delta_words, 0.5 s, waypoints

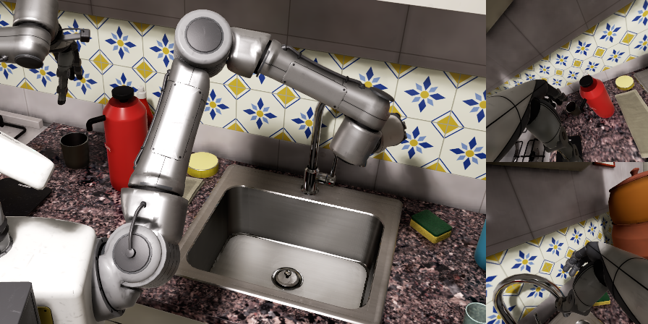R 307 667 1144, -9 59 80, 96 -17 24, 51, tips 13 17 134, 25 85 135, 6 84 135, -11 85 131. L -366 605 1194, 0 100 0, 5 0 -100, 104, tips 9 10 133, 25 -112 135, 7 -113 135, -11 -113 131. Camera 1143, 2 55 83, 100 -3 0

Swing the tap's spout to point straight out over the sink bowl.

R right 1 up 1 away 7 tipleft 2 open 1t500500500i500500500m500499500r500500500 L right 0 tipaway 0
